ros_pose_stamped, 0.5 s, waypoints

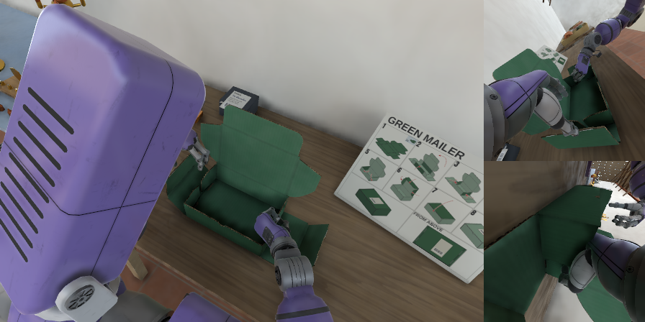R 520 -153 47, 90 -3 -44, 3 100 -3, 0, tips 17 37 106, 19 51 108, 6 45 63, -10 43 56. L 475 110 166, 6 -23 -97, -27 93 -24, 66, tips 15 1 125, 24 -80 125, 7 -81 125, -10 -41 66. Base. Camera 88 -219 788, 58 26 -77, 48 -88 6
right_pose: {position: {x: 0.5201, y: -0.1531, z: 0.0468}, orientation: {x: 0.003, y: 0.849, z: -0.018, w: 0.527}}
right_gripper: {position: 0.0000}
right_thumb: {thumb_x: 0.0171, thumb_y: 0.0374, thumb_z: 0.1060}
right_index: {index_x: 0.0195, index_y: 0.0511, index_z: 0.1082}
right_middle: {middle_x: 0.0064, middle_y: 0.0449, middle_z: 0.0630}
right_ring: {ring_x: -0.0100, ring_y: 0.0430, ring_z: 0.0555}
left_pose: {position: {x: 0.4748, y: 0.1103, z: 0.1657}, orientation: {x: -0.138, y: 0.983, z: -0.120, w: 0.014}}
left_gripper: {position: 0.0658}
left_thumb: {thumb_x: 0.0150, thumb_y: 0.0007, thumb_z: 0.1252}
left_index: {index_x: 0.0235, index_y: -0.0796, index_z: 0.1253}
left_middle: {middle_x: 0.0065, middle_y: -0.0806, middle_z: 0.1249}
left_ring: {ring_x: -0.0102, ring_y: -0.0408, ring_z: 0.0658}
base: {forward: 0.0000, left: 0.0000, turn_left: 0.000}

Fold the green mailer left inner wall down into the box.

right_pose: {position: {x: 0.5212, y: -0.1541, z: 0.0401}, orientation: {x: 0.004, y: 0.846, z: -0.021, w: 0.533}}
right_gripper: {position: 0.0003}
right_thumb: {thumb_x: 0.0210, thumb_y: 0.0565, thumb_z: 0.0940}
right_index: {index_x: 0.0233, index_y: 0.0323, index_z: 0.0924}
right_middle: {middle_x: 0.0064, middle_y: 0.0450, middle_z: 0.0629}
left_pose: {position: {x: 0.4731, y: 0.1922, z: 0.1177}, orientation: {x: -0.077, y: 0.916, z: -0.393, w: 0.032}}
left_gripper: {position: 0.0376}
left_thumb: {thumb_x: 0.0161, thumb_y: -0.0273, thumb_z: 0.1234}
left_index: {index_x: 0.0225, index_y: -0.0692, index_z: 0.1243}
left_middle: {middle_x: 0.0065, middle_y: -0.0702, middle_z: 0.1230}
left_ring: {ring_x: -0.0101, ring_y: -0.0406, ring_z: 0.0633}
base: {forward: 0.0000, left: 0.0002, turn_left: 0.000}
